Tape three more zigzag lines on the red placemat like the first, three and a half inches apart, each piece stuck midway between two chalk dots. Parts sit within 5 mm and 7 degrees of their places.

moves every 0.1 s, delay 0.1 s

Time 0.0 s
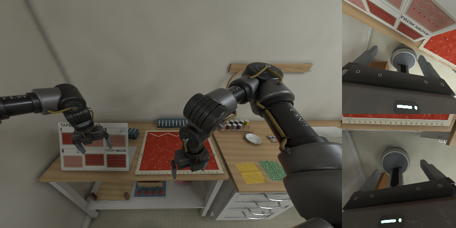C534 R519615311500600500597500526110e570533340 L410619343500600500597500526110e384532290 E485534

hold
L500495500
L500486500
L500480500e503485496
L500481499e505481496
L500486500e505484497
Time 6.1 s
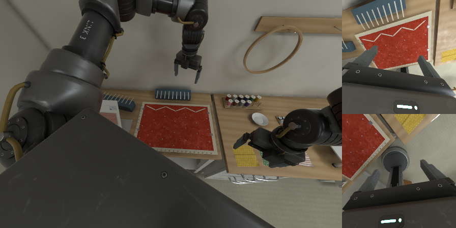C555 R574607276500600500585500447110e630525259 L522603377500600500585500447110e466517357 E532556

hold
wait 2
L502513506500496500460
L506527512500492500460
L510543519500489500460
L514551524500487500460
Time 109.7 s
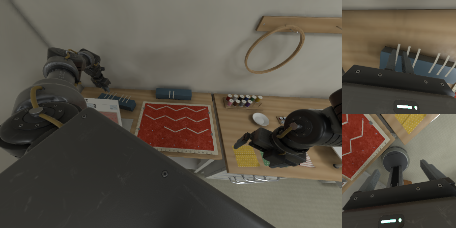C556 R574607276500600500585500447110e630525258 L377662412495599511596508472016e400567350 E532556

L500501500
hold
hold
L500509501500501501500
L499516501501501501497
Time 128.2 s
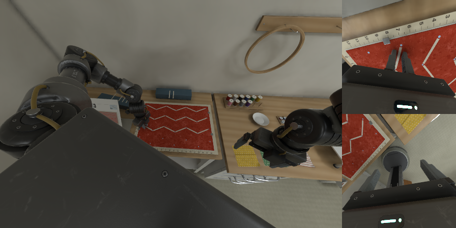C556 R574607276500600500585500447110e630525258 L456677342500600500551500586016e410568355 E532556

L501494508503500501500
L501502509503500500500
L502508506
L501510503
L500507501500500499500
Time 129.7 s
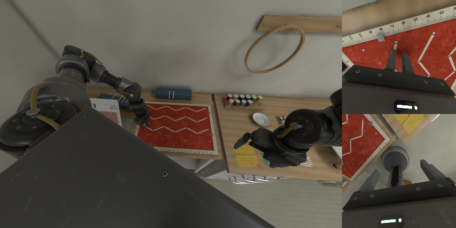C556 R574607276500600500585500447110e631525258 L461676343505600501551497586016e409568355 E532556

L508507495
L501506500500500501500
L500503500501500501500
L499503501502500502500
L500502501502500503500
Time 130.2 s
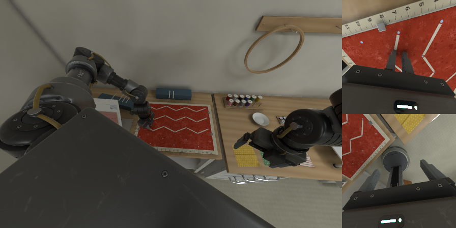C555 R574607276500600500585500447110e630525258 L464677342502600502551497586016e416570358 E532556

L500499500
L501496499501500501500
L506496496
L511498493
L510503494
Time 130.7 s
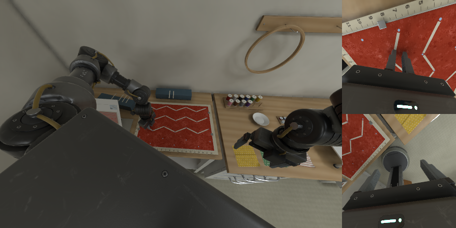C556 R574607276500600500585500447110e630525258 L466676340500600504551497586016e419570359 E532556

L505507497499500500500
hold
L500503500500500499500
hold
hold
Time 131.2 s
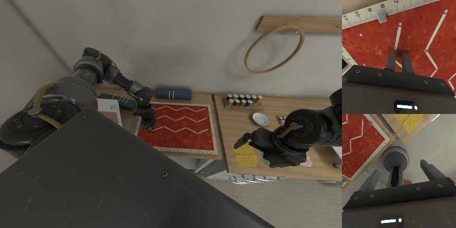C556 R574607276500600500585500447110e630525258 L468677339500600503551497586016e422572359 E532556

hold
L500495500498500500500
L499486502497498500500
L494475509497492500500
L486469517499485500500
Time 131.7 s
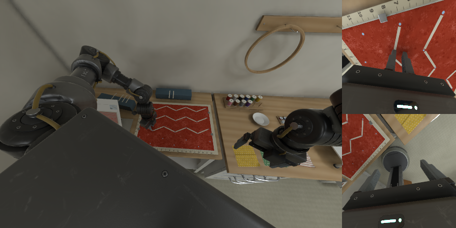C556 R574607276500600500585500447110e630525258 L467674340500600500549500587016e421570359 E532556

L478471528500476500500
L471476537500468500500e462477487
L467482543500464500500e464481485
L467487543500463500500e470484486
L467490543500463500500e476491487
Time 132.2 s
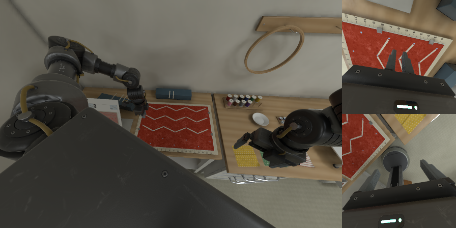C556 R574607276500600500585500447110e630525258 L454662357501600500502500600016e405559354 E532556

L468492542500464500500e481494489
L467494542500464501500
L467495542501464501500
L467498542501463500500
L467500542501463500500
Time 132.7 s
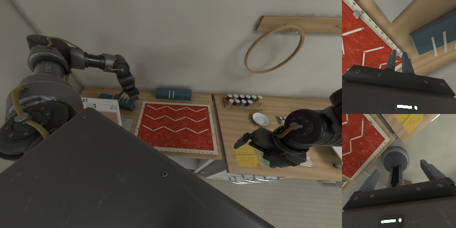C556 R574607276500600500585500447110e630525258 L438658378500600500441500581016e396556349 E532556

L467502543500464500500
L469505541500465501500
L474509534500471501500
L480512526501478501500
L489510515501488500500
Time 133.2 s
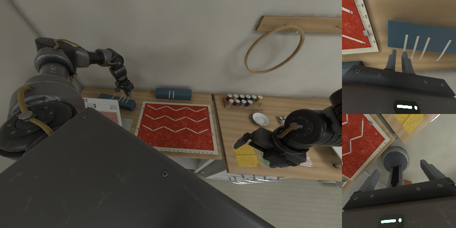C556 R574607276500600500585500447110e630525258 L423661397500600499406500535016e398558351 E532556

L495507506501495500500
hold
hold
hold
hold
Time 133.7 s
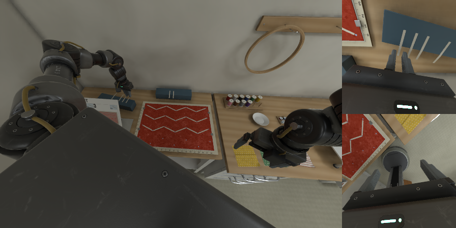C556 R574607276500600500585500447110e630525258 L421663400500600500404500528016e401561352 E532556

L500508499
L500515499499500501497
L500515499
L500509500
L500504500501500500497
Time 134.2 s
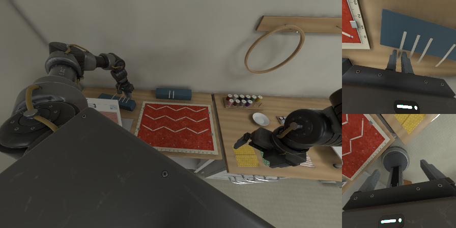C556 R574607276500600500585500447110e630525258 L421668400499600499404500528013e403563353 E532556

hold
L499499499500500500497
hold
L501500500500500500497
L501499500
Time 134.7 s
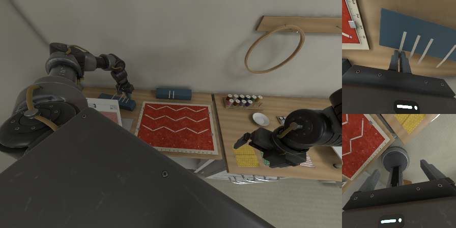C556 R574607276500600500585500447110e630525258 L420669400500600500404500528006e403564353 E532556

L500492500
L501485498500501500500
L509480493500506500500e493485498
L519480485500512500500
L532482473500521500500
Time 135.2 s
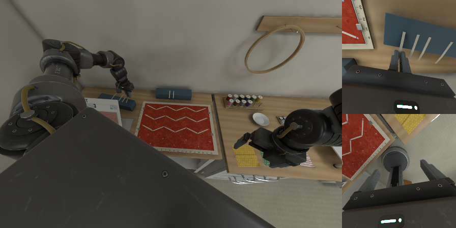C556 R574607276500600500585500447110e630525258 L423663398500600500405499533006e401560352 E532556

L543486463499528500500
L547491457499532500500
L546495456499533500500
L544498453499534500500
L542500451500535500500e513497508
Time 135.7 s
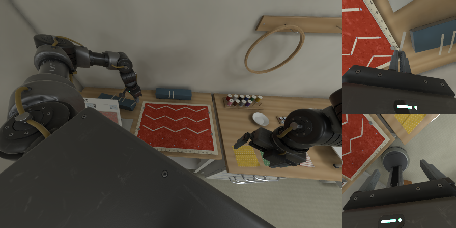C556 R574607276500600500585500447110e630525258 L444657379499600500433499574006e399556352 E532556

L538502447500535500500
L534503445499535500500
L528505443499535500500
L523507441499535499500
L516510438499534499500
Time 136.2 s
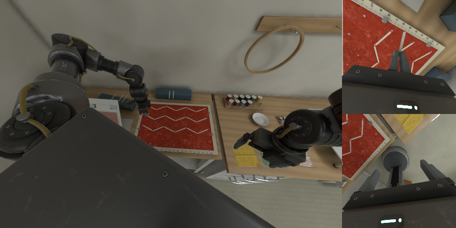C556 R574607276500600500585500447110e630525258 L461659352499600501489499599006e408558356 E532556

L510512438499532500500
L504515437499531500500e531523508
L499518441500528500500
L496521454500522500500
L496521467499515500500
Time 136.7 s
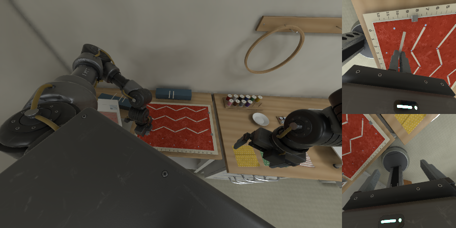C556 R574607276500600500585500447110e630525258 L464667321500600501542499591006e423569360 E532556

L497515483499508500500
L498509493
hold
hold
hold
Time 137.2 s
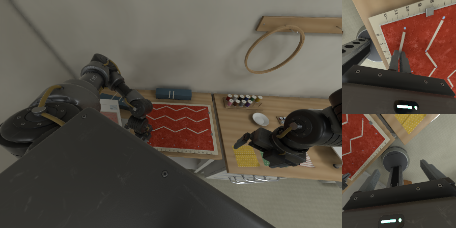C556 R574607276500600500585500447110e630525258 L463672315500600500551500586006e426578359 E532556

L500508500
L500515501
L500515500
L500510500500500500510
hold
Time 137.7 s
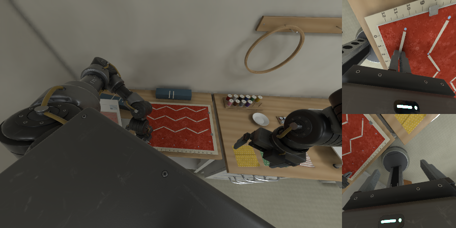C556 R574607276500600500585500447110e630525258 L463677315500600500551500586006e425580357 E532556

hold
hold
L501499500
L502495501500500499500
L504491502500500498500
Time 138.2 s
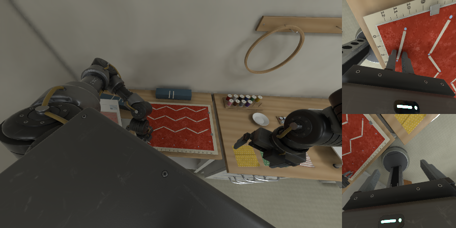C556 R574607276500600500585500447110e630525258 L463677315500600500551500586016e425581357 E532556

L506495504501500497500
L508502506501500497500
L506508505
L502509502
L500507500501500501500
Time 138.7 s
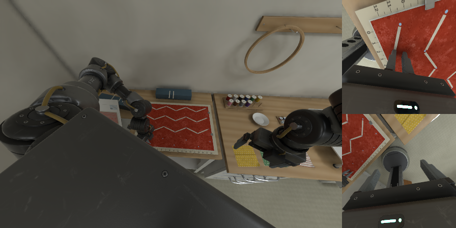C556 R574607276500600500585500447110e630525258 L466677317503600501551497586016e423580357 E532556

L500504500502500502500
L500504500502500503500
L500504500501500503500
L500504500501500502500
L499503500
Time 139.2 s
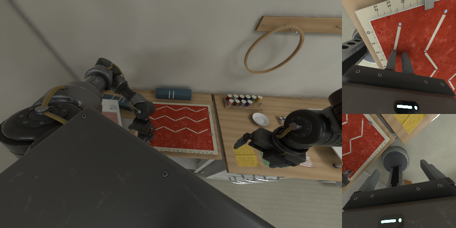C556 R574607276500600500585500447110e630525258 L466678317499600503551498586016e429582358 E532556

L499499500
L496496502
L486496508
L477498514e461488493
L481504511e468492493
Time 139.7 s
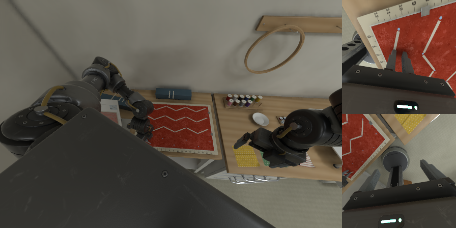C556 R574607276500600500585500447110e630525258 L462677319499600504551498586016e426580358 E532556

L491507505e484500495
L499506500499500499500e492502497
L501504500499500498500e490501496
L501504500498500497500e487499495
L500503499498500496500
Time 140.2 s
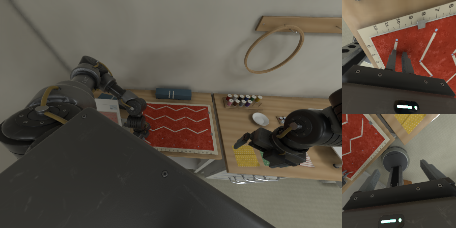C556 R574607276500600500585500447110e630525258 L458678322501600502551498586016e415578356 E532556

L500500500
L498496501
L493496504
L489498506
L491504505
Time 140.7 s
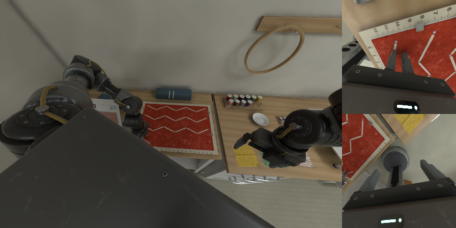C556 R574607276500600500585500447110e630525258 L457677322503600501551498586016e410576353 E532556

L495507502501500501500
hold
L500504500
hold
hold
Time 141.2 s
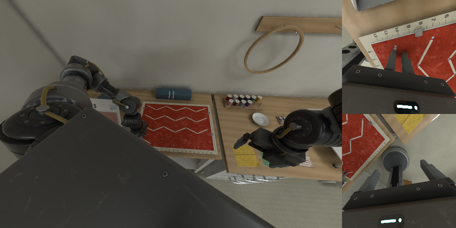C556 R574607276500600500585500447110e630525258 L455678324502600502551497586016e407576353 E532556

hold
L501496500499500501500
L501487502498498502500
L502478510499488502500
L503474519500475501500
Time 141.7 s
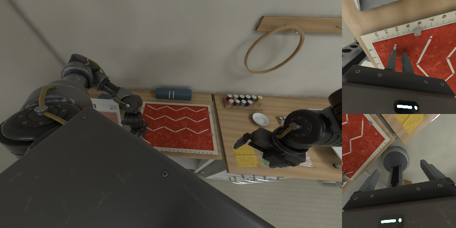C556 R574607276500600500585500447110e630525258 L456675324501600500549500587016e409575353 E532556

L504477528500463501500e498476505
L504482534500455500500
L502486537500451500500
L500489535500451500500
L498491534500450500500
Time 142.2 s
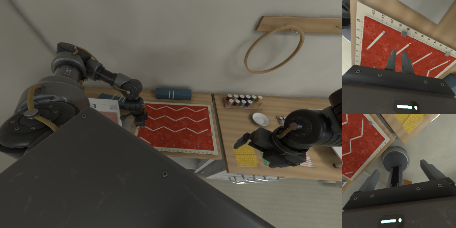C556 R574607276500600500585500447110e630525258 L457665339500600500481500598016e407565354 E532556

L496492533500450500500e494489498
L494493532500450501500
L493494531500451501500
L491495530500451500500
L489495529501450500500
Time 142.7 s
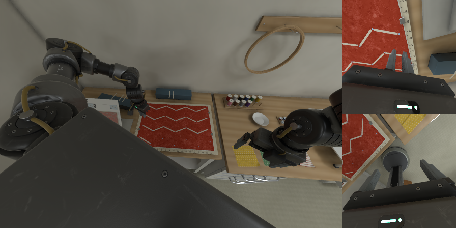C556 R574607276500600500585500447110e630525258 L454661356500600500412500548016e403560353 E532556

L487496528501450500500
L486496527500451500500
L485497527500451500500e494495497
L484497527500451501500
L482497526500450501500
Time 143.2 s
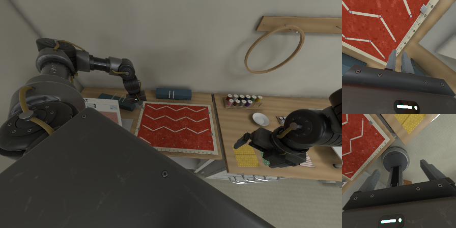C556 R574607276500600500585500447110e630525258 L448659370500600500407500464016e399559351 E532556

L481498525500450500500
L479499524501451500500
L479499523501451500500
L478499523500450500500
L477500522500450500500
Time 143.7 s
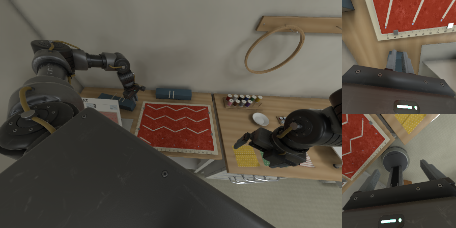C556 R574607276500600500585500447110e630525258 L438658382500600500468500405016e396559349 E532556

L475500522500450501500e498500498
L475501522500451501500
L475502522500451500500
L474503520500451500500
L473504520500450500500
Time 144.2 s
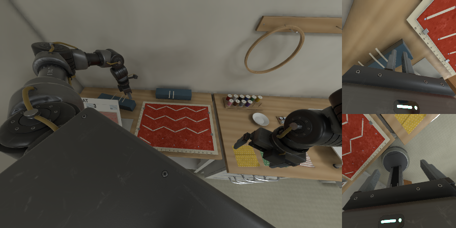C556 R574607276500600500585500447110e630525258 L425659393500600499552499415016e396560349 E532556

L473506520500452501500
L478507517501460501500
L483508513501469500500e506503503
L490508507501481500500e504503502
L496505503500492500500
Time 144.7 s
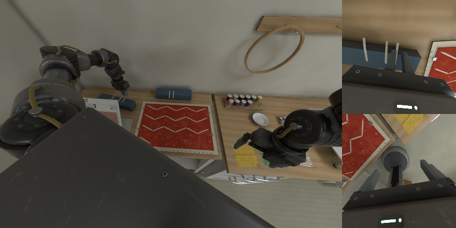C556 R574607276500600500585500447110e630525258 L414663402500600500595499469016e398564350 E532556

L499503500
L500500500500500500500
L500500500
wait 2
L500507500
L499513499501500501497
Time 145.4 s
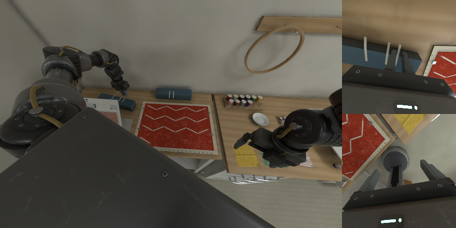C556 R574607276500600500585500447110e630525258 L413664402500600500596500472016e399565350 E532556

L499514499
L500509500501500500497
L500504500
L500501500500500500497
hold
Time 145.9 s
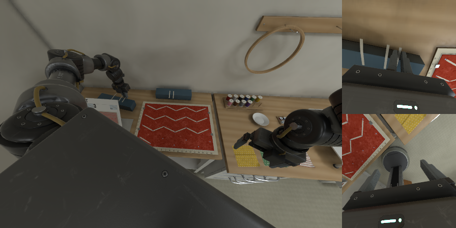C556 R574607276500600500585500447110e630525258 L413669402500600501596500472006e400567350 E532556

hold
L500500500
L500499500
L500493499
L502485499
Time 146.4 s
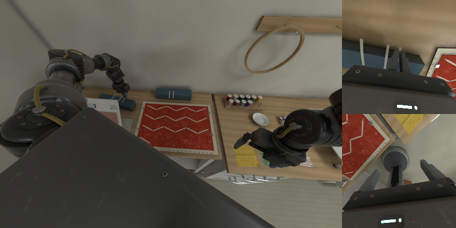C556 R574607276500600500585500447110e630525258 L413668402500600500596500472006e401568351 E532556

L511480496500503500500
L524480492500505500500
L540483484500509500500
L551487478500512500500
L556491472500514500500e506495504
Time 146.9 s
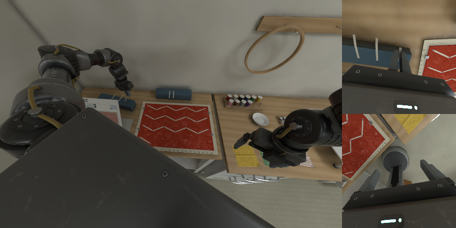C556 R574607276500600500585500447110e630525258 L425660398500600501593501464006e398563350 E532556

L555494467499514500500e510496507
L552497462499514500500
L549499458499515500500
L545500454499515499500
L542501451499515499500
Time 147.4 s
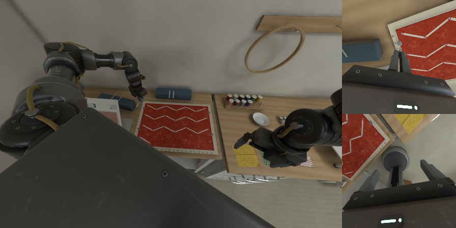C556 R574607276500600500585500447110e630525258 L451657379499600501581501441006e402562353 E532556

L538503448500515500500
L536504446500515500500
L532506445499515500500e526509510
L530507443499515500500e533504513
L526509443499514500500e540507512
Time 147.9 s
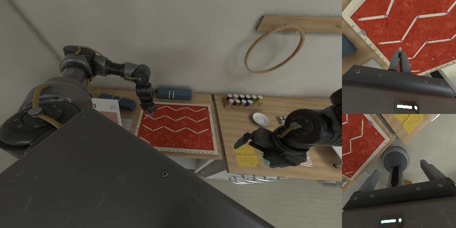C556 R574607276500600500585500447110e630525258 L469659353500600501563501422006e412567357 E532556

L524511442500514500500e546508513
L522514441499514500500e552516509
L520517443499514500500e554523505
L515520455499510500500e543528499
L510521469500507500500e530526496
